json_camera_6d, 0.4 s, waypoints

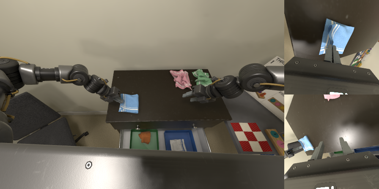R 268 19 627, -41 23 88, 87 41 29, 51. L -136 44 703, 53 47 71, 85 -29 -45, 2. Base. Camera 1047, 0 -54 -84
{"right": {"position": [0.268, 0.019, 0.627], "rotation": [0.291, -0.882, 0.370, 0.865, 0.408, 0.292], "gripper": 0.051}, "left": {"position": [-0.136, 0.044, 0.703], "rotation": [0.008, -0.836, 0.549, 0.847, -0.287, -0.448], "gripper": 0.002}, "base": [0.000, 0.000, 0.000]}

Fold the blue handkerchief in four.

{"right": {"position": [0.268, 0.019, 0.627], "rotation": [0.301, -0.878, 0.372, 0.861, 0.418, 0.289], "gripper": 0.051}, "left": {"position": [-0.144, 0.053, 0.718], "rotation": [-0.001, -0.835, 0.550, 0.814, -0.320, -0.485], "gripper": 0.000}, "base": [0.000, 0.000, 0.000]}
